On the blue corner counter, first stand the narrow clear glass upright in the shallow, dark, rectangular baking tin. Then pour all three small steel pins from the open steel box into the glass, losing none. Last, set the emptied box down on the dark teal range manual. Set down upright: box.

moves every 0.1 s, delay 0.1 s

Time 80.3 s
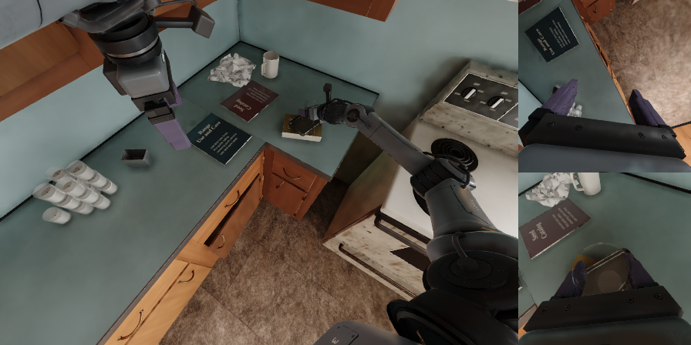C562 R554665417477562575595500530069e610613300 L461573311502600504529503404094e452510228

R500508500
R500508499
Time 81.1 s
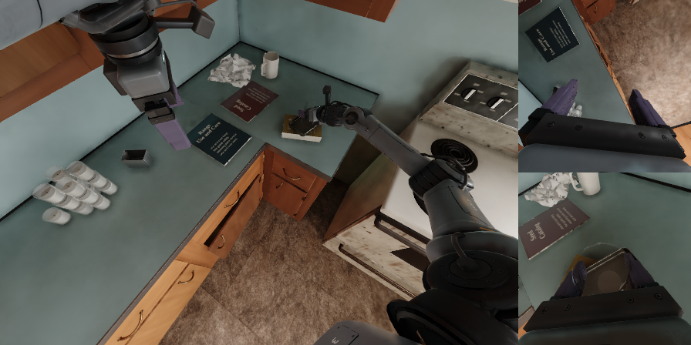C561 R554667417477562575596500530076e609615299 L461573311502600504529503404094e452510228

hold
hold
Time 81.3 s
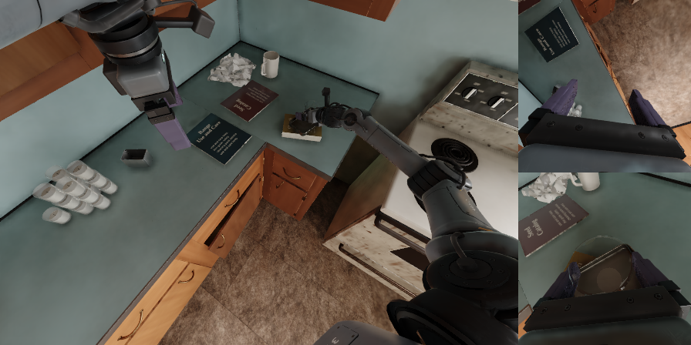C562 R554668417477562575596500530094e609615300 L461573311502600504529503404094e452510228

hold
hold
R502493493
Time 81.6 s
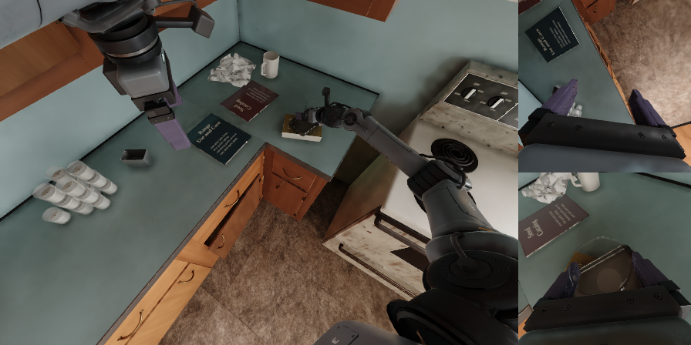C561 R554668417477562575596500530094e609615300 L461573311502600504529503404094e452510228

R504485486e516494492
R508479481
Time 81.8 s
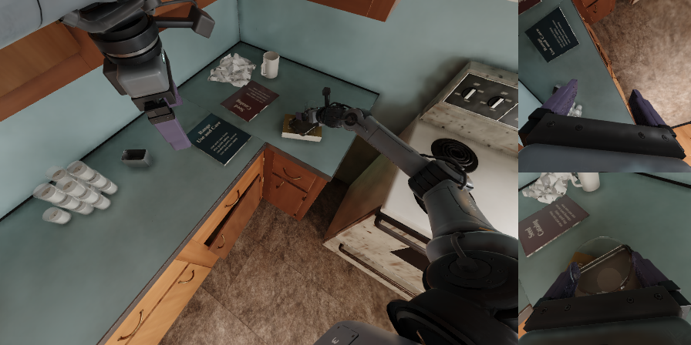C561 R554667416477562575596500530094e610614299 L461573311502600504529503404094e452510228

R508474478
R507471478
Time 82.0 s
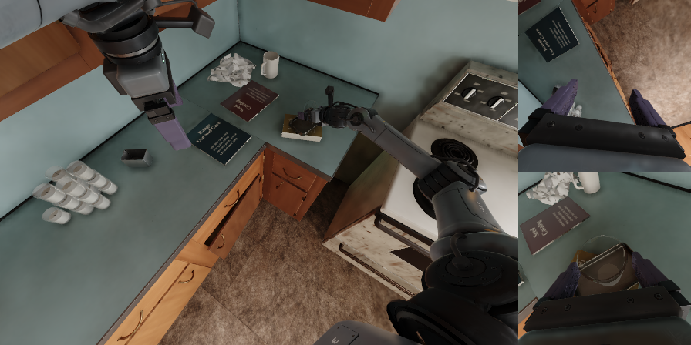C561 R556662411477562575596500530094e615612297 L461573311502600504529503404094e452510228

R506472480
R505477485
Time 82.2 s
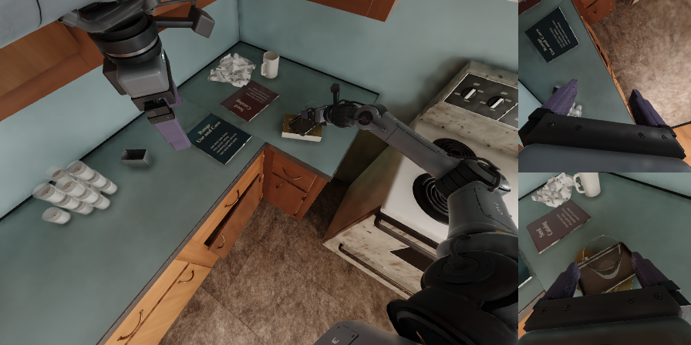C561 R557656406477562575596500529094e621606294 L461573311502600504529503404094e452510228

R503484490
R501492495
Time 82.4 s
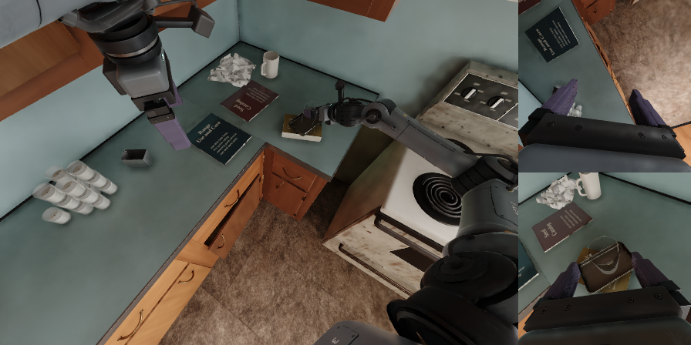C561 R559650403477562575596500529094e625601293 L461573311502600504529503404094e452510228

hold
hold
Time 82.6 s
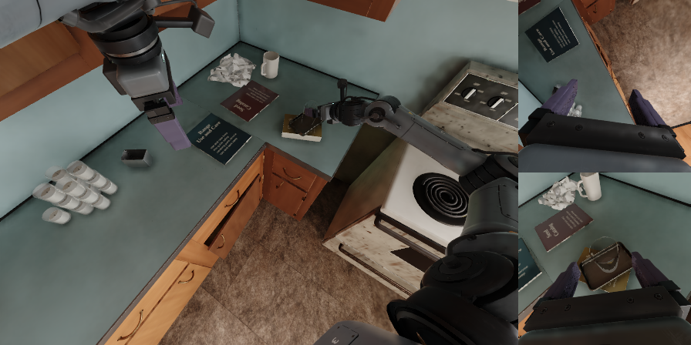C561 R559648402477562575596500529094e626599293 L461573311502600504529503404094e452510228

hold
B500501503
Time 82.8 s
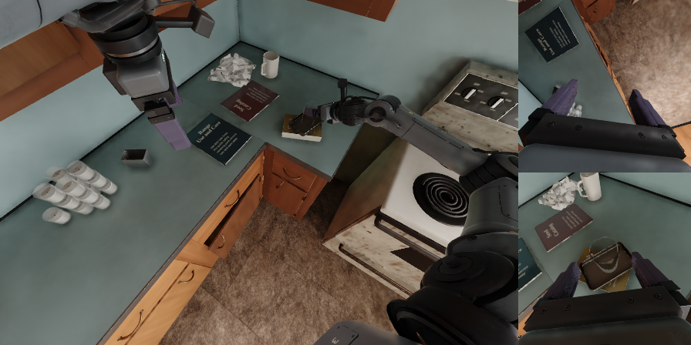C561 R559648402477562575596500530094e626599293 L461573311502600504529503404094e452510228

B501502511
B503504523
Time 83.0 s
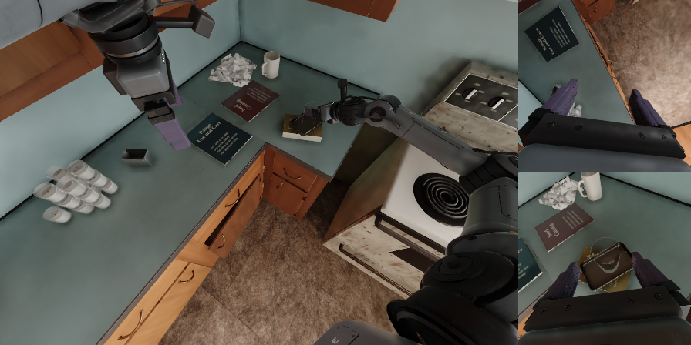C561 R558648402477562575595500530094e626599293 L460573310502600504530503405094e452510228

B505506535
B506508546
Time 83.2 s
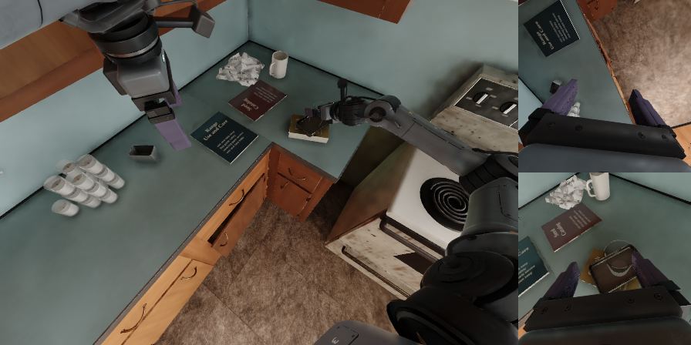C561 R557641405475562574595500532094e629592296 L461566311502600504532503405094e456503230

B507510555
B507512562
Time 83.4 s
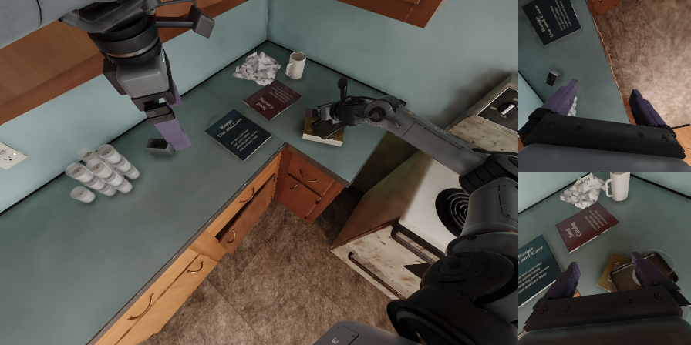C561 R556644401475562574595500532094e629594292 L460568308502600504532503405094e455506227

B508513568
B508513573
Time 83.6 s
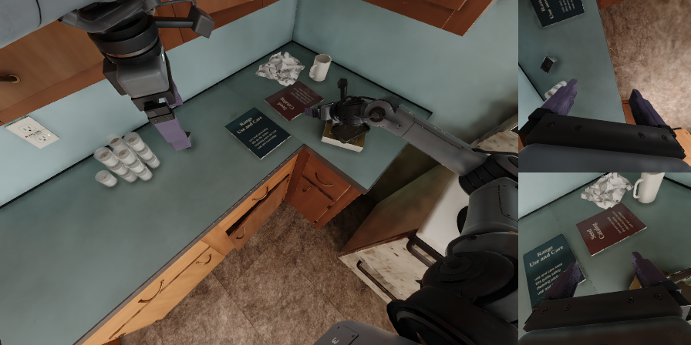C562 R554643403475562574595500533094e628594294 L459567309502600504532503405094e455505228

B509513575
B509513574
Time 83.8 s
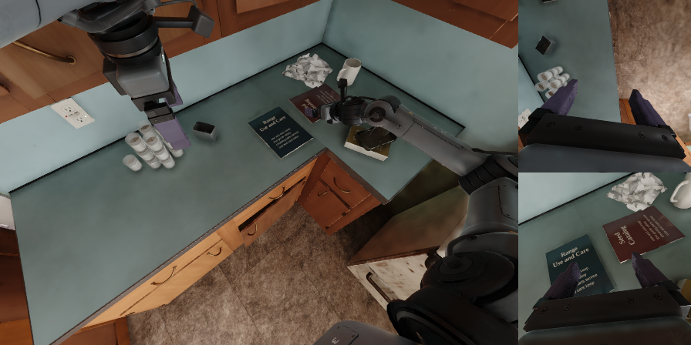C561 R555645404475562574595500532094e630595295 L460569310502600504532503405094e456506230

B508513573
B508513569
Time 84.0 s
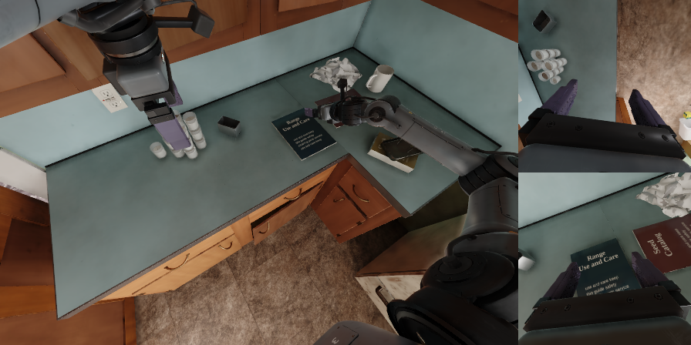C560 R554644406474562574594500534094e629595297 L460569311502600504534503406094e457506230

B507512563
B507510556
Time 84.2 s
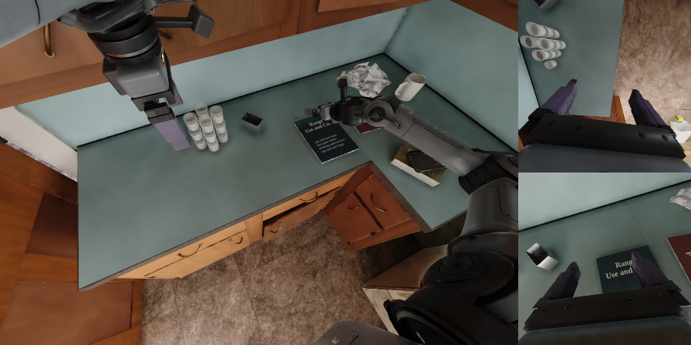C560 R553644406475562574595500533094e627594297 L458568312502600504532503405094e453505231

B506508547
B504506536
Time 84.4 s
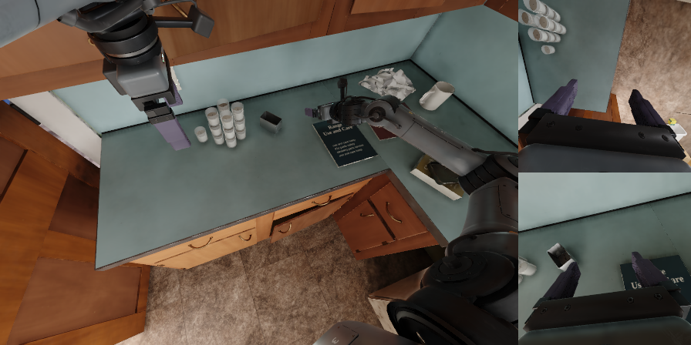C561 R559644406476562574595500532094e631594297 L463568313502600504532503405094e458505231

B503504525
B502502513
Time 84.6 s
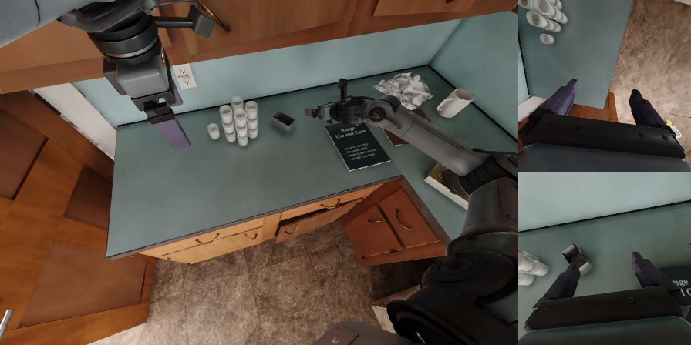C561 R558643403476562574595500532094e628593295 L461567310502600504532503405094e455504228

hold
hold
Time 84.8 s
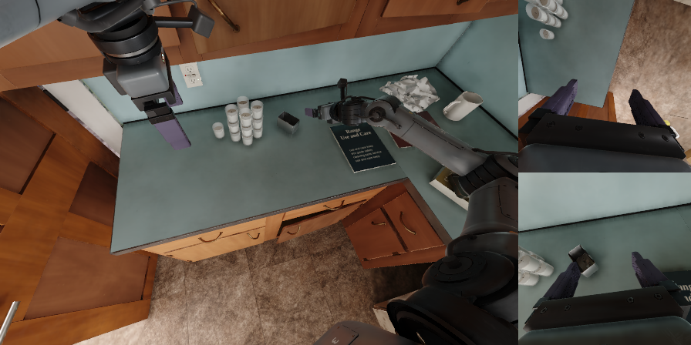C561 R560643405477562575595500530094e628594296 L462567313502600504530503405094e454505231

hold
hold
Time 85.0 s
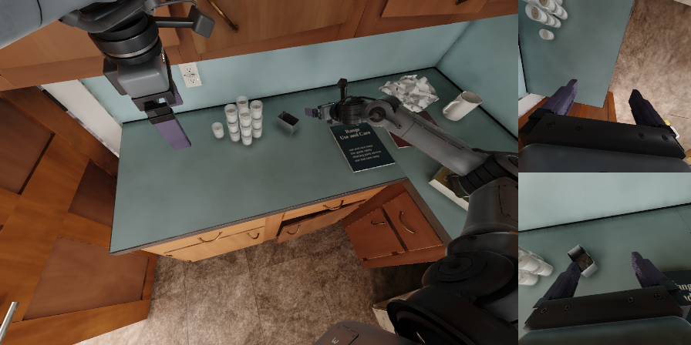C561 R560643405477562575595500530094e628594296 L462567313502600504530503405094e454505231

hold
R497504501501497501500
R494508502502493501500
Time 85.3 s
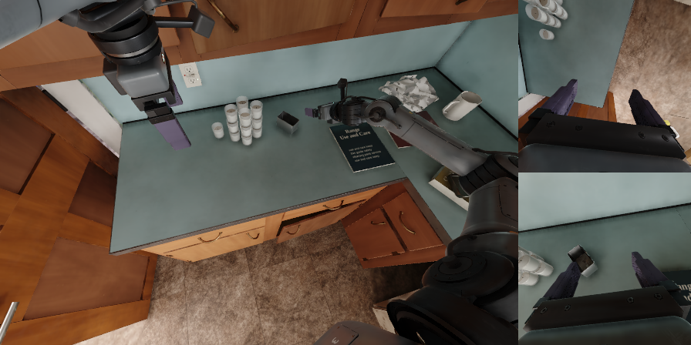C561 R560643405477562575595500530094e628594296 L462567313502600504530503405094e454505231

R491512503502489501500
R488513505503487502500
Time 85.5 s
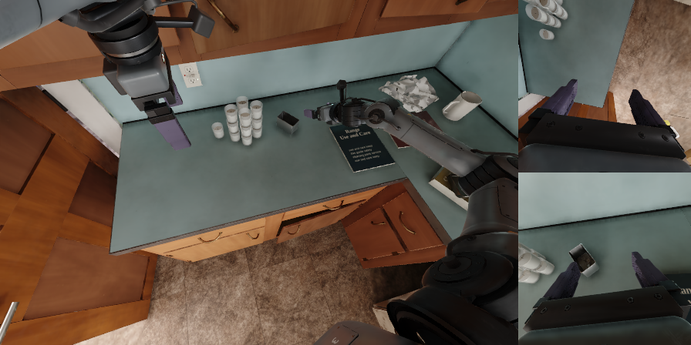C561 R559645405472561574594500535094e628594296 L462567313502600504530503405094e454505231

R486515505504485503500
R486517504504484503500
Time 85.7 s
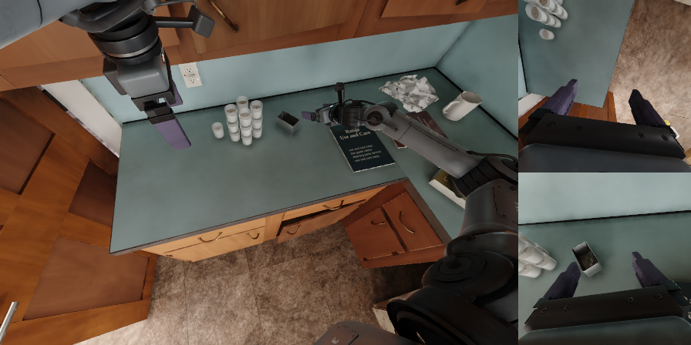C561 R556648406464559572590500544094e627596296 L462567313502600504530503405094e454505231

R487517504504484503500
R487517504504485503500
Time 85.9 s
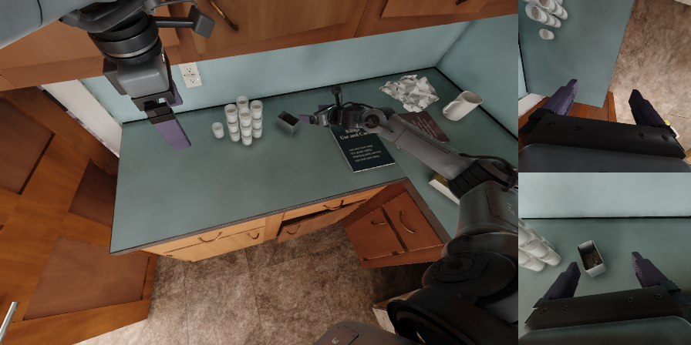C561 R553652407454556569583501555094e625599297 L462567313502600504530503405094e454505231

R488516503503486502500
R489514502503487502500
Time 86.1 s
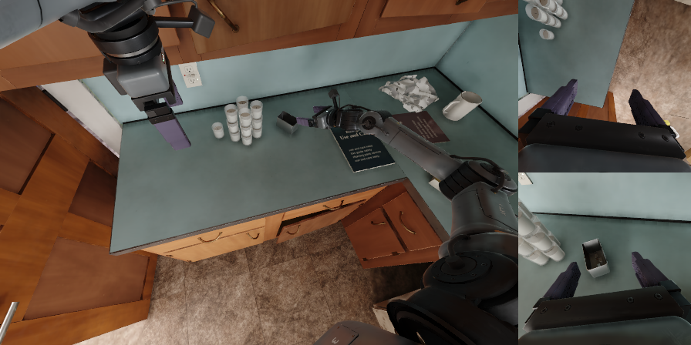C561 R550656408445553564576501565094e622603298 L462567313502600504530503405094e454505231

R492510502503490502500
R494507501502493501500
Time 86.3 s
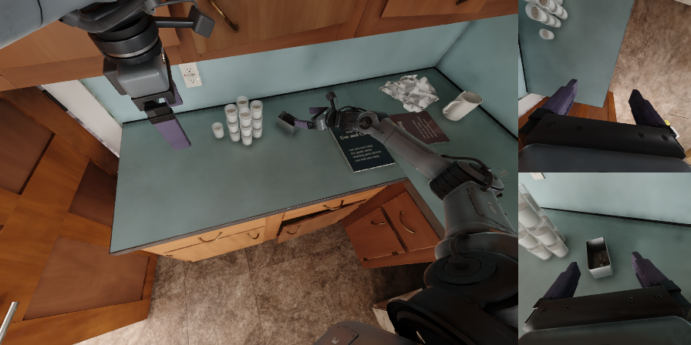C561 R547659409437550559569500572094e619605299 L462567313502600504530503405094e454505231

R497503501
R499501501500499500500
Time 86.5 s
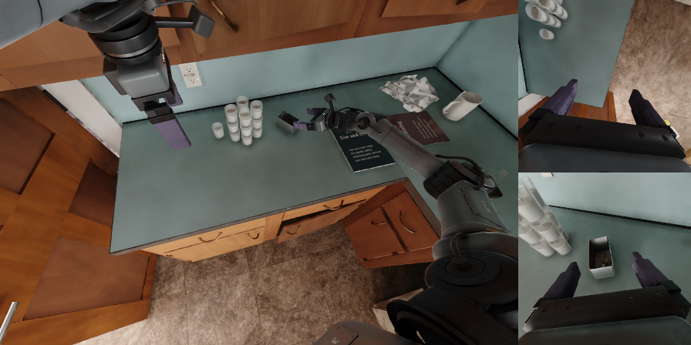C561 R546660409434549557565500576094e617606300 L462567313502600504530503405094e454505231

R501501500
hold
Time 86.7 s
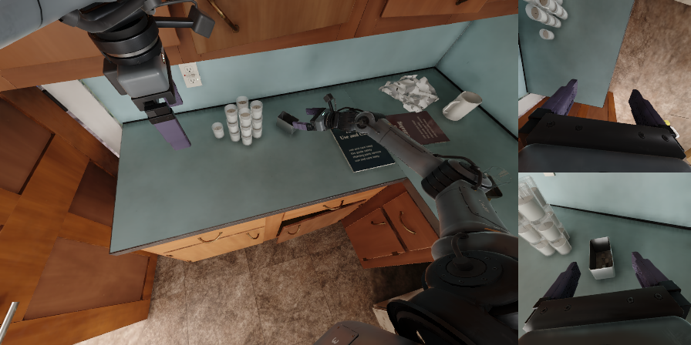C561 R546661409433549556564500577094e616606301 L462567313502600504530503405094e454505231

hold
hold
R493507503
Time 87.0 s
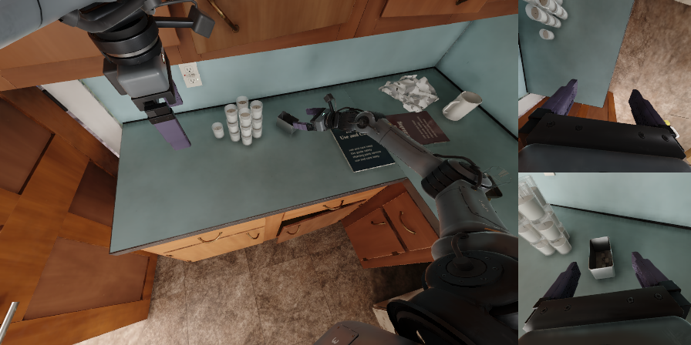C561 R546661409433549556564500577094e616606301 L462567313502600504530503405094e454505231

R485514506500501501500
R478519509
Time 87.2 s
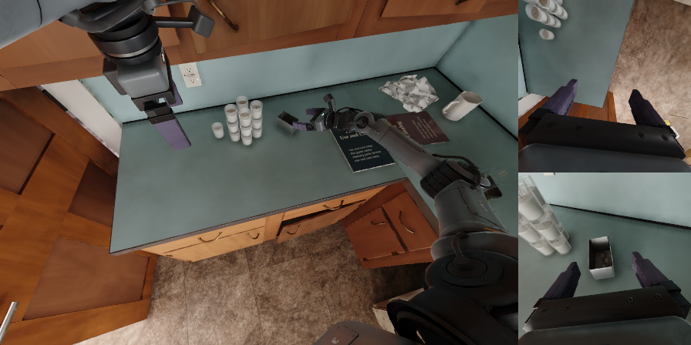C561 R545662410433549556564499577094e615607301 L462567313502600504530503405094e454505231

R478522512500502500500
R479521513
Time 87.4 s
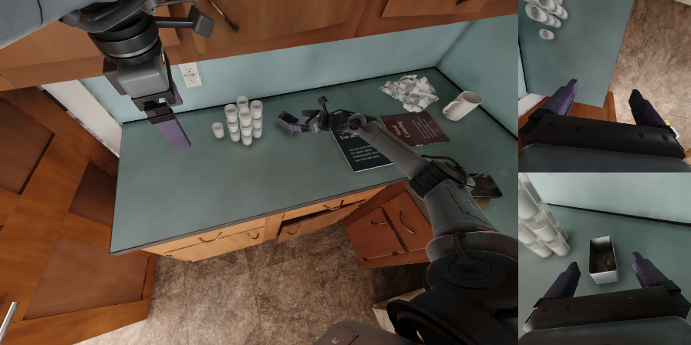C561 R540666412433548556565500576094e610610303 L462567313502600504530503405094e454505231

R482520512
R486517511
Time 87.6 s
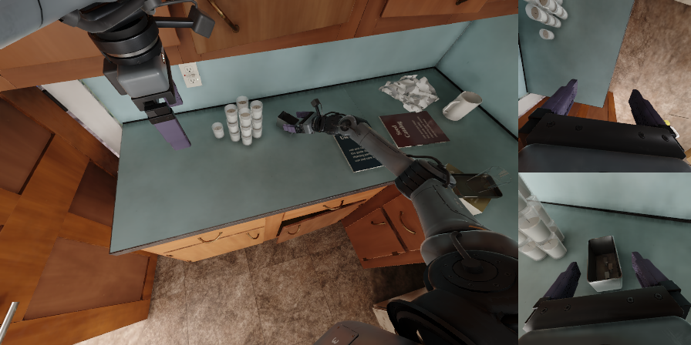C561 R535671415434548557566500575094e603613306 L462567313502600504530503405094e455505231

R489513509
R494507505
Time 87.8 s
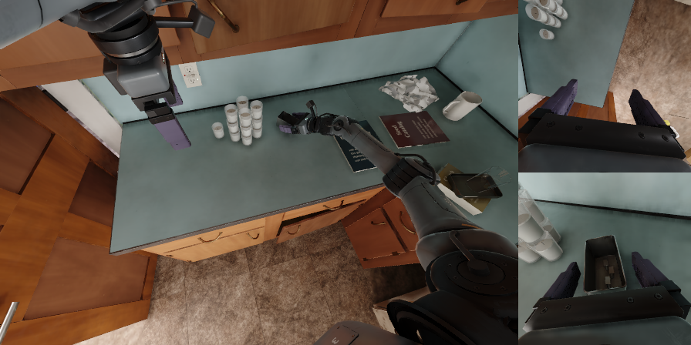C561 R532675417434548557566500576094e596614308 L462567313502600504530503405094e454505231

hold
hold
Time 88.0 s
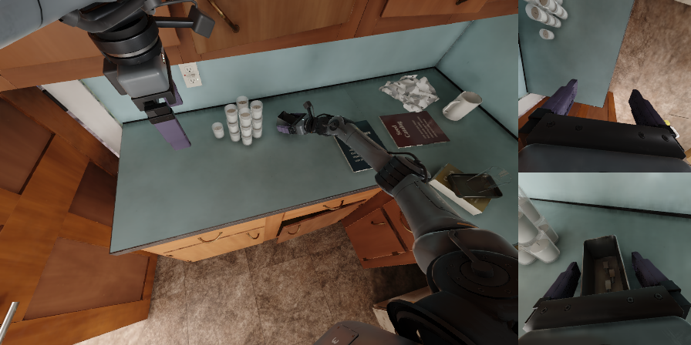C561 R530677418434548557566500576094e593614310 L462567313502600504530503405094e454505231

hold
R500500500500500500460
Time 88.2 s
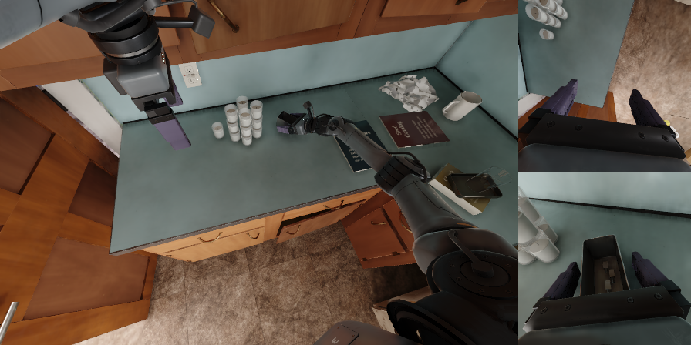C561 R530677418434548557566500575094e593614310 L462567313502600504530503405094e454505231

R500500500500500500460
R500500500500500500460
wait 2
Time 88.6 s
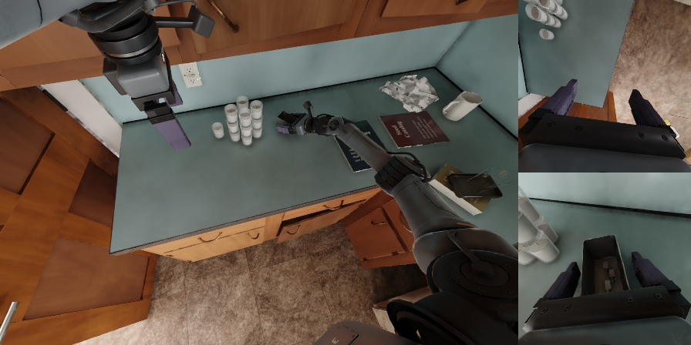C561 R531677418434548557566500575094e593614310 L462567313502600504530503405094e454505231

R500500500500500500460
R500500500500500500460
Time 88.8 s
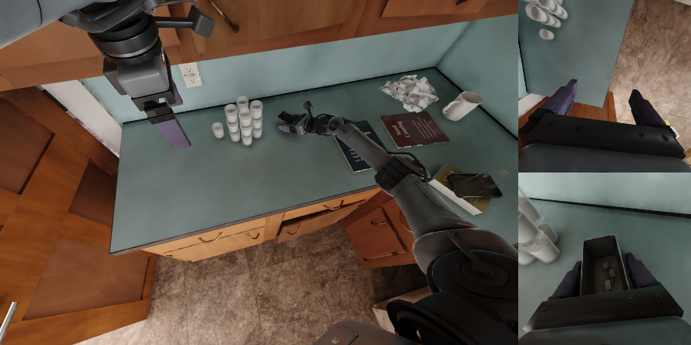C561 R531677418434548557566500575067e593614310 L462567313502600504530503405094e454505231

R500500500500500500490
R500500500500500500490
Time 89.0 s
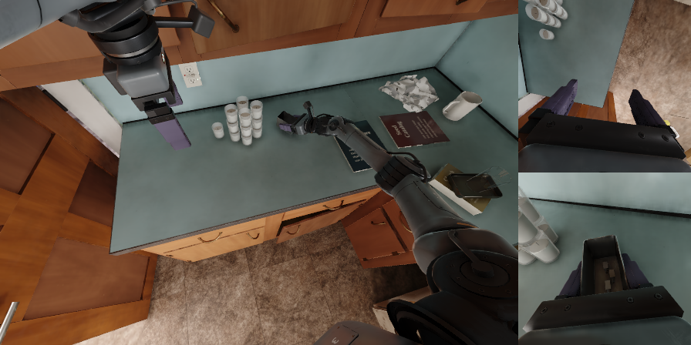C561 R531677418434548557566500575059e593614310 L462567313502600504530503405094e454505231

R500500500500500500490
R500498500
R501488499
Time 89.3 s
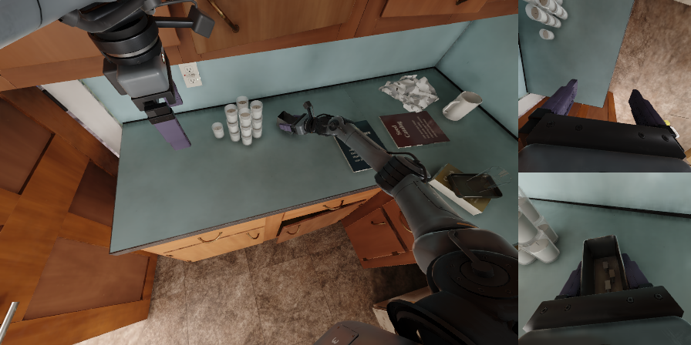C561 R531677418434548557566500575059e593614310 L462567313502600504530503405094e454505231

R502475499
R507463497
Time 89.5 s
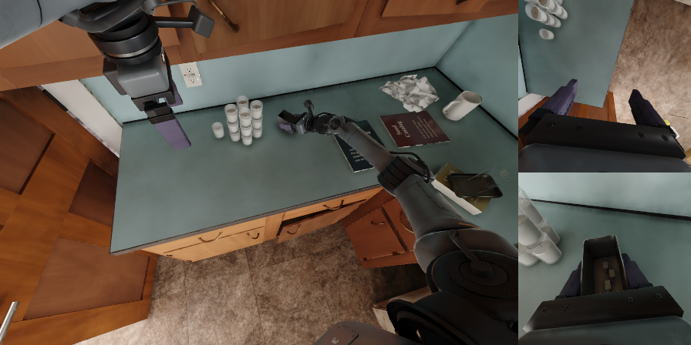C561 R531673418434549557566500575059e595614309 L462567313502600504530503405094e454505231

R513457493500502500500
R528464489500508500500e542490481
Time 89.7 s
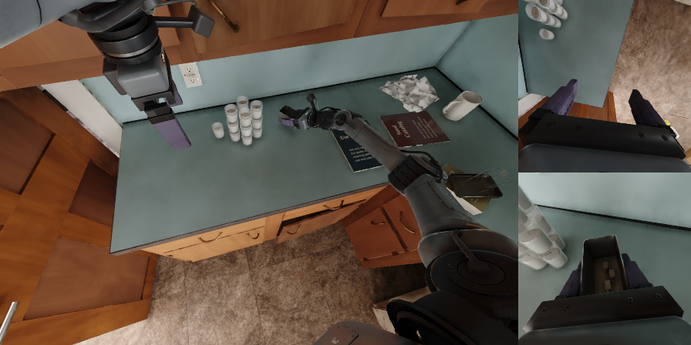C561 R533664417435549558566500575059e600611308 L462567313502600504530503405094e454505231

R539476486500514500500
R543485486500517501500
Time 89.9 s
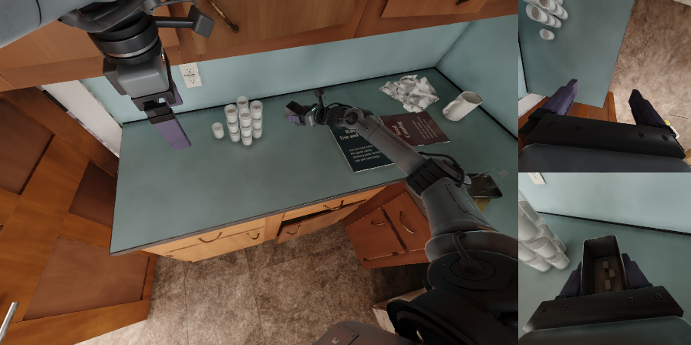C561 R540658414440549563572500569059e610609304 L462567313502600504530503405094e454505231

R542489489500518501500
R542492490500518500500
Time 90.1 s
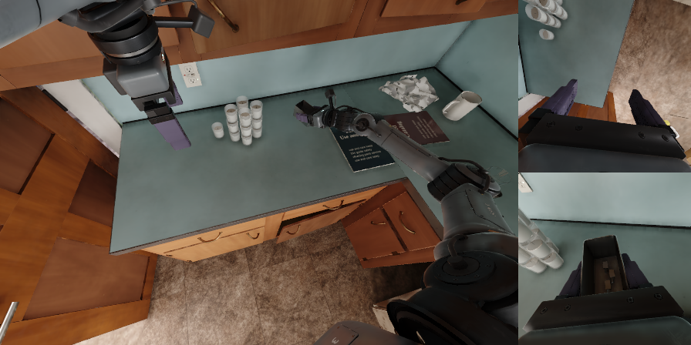C561 R550655411449549571581500558059e619606298 L462567313502600504530503405094e454505231

R543493489500519500500
R544493489501519500500
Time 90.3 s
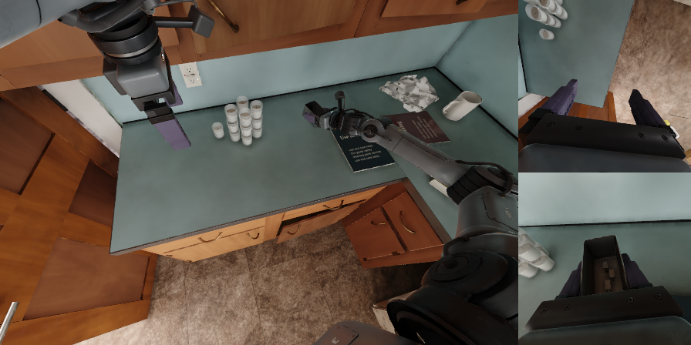C561 R559653409460549577589500546059e626601294 L462567313502600504530503405094e454505231

R543493489501518500500e520472489
R538494490500516500500e514467496
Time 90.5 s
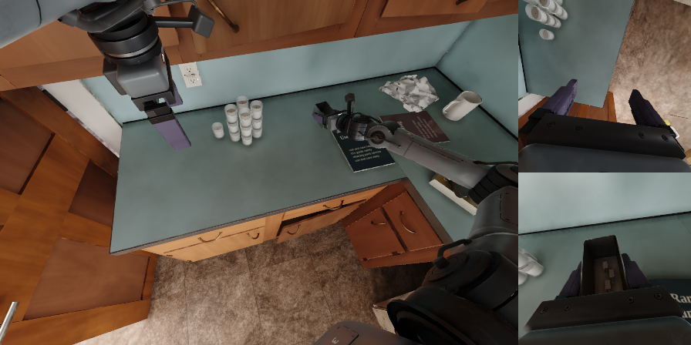C561 R569651406471548583594500533059e632595291 L462567313502600504530503405094e454505231

R532496491500514500500e509471499
R530495492500513500500e509491490
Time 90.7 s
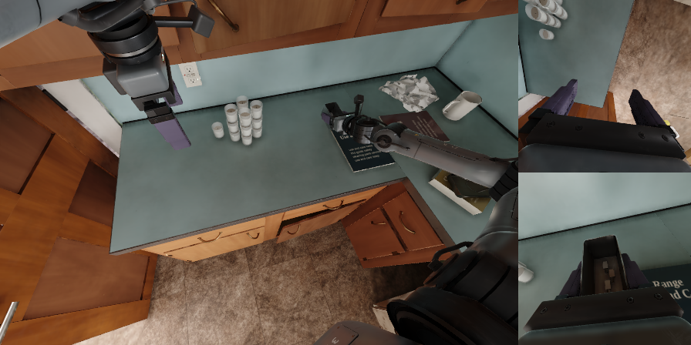C561 R577650404481549585598500521059e635588290 L462567313502600504530503405094e454505231

R536496489499515500500e511514477
R544494487500518500500
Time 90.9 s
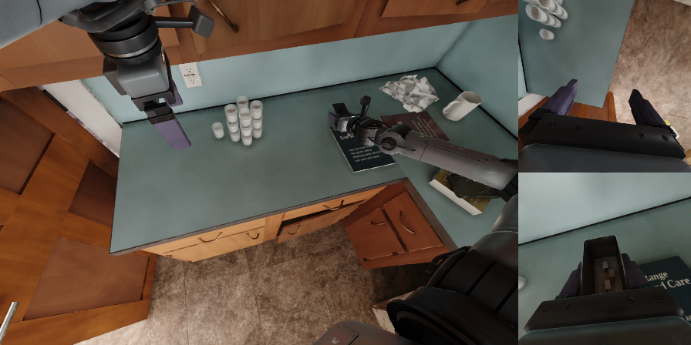C561 R584649402490549587599500511059e637585288 L462567313502600504530503405094e454505231

R546492487501519499500
R545492487500519499500
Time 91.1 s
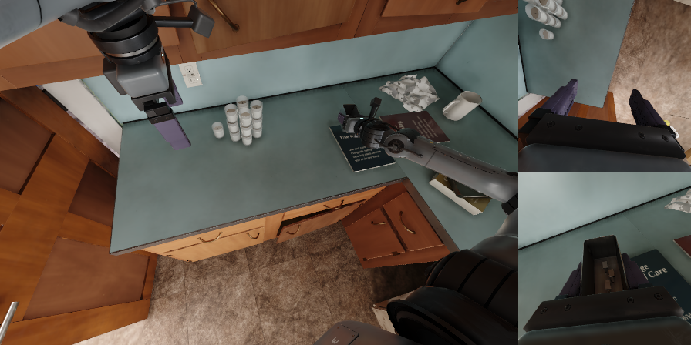C561 R594648398503549587600500497059e640590281 L462567313502600504530503405094e454505231

R544493487500519500500
R544493487500519500500
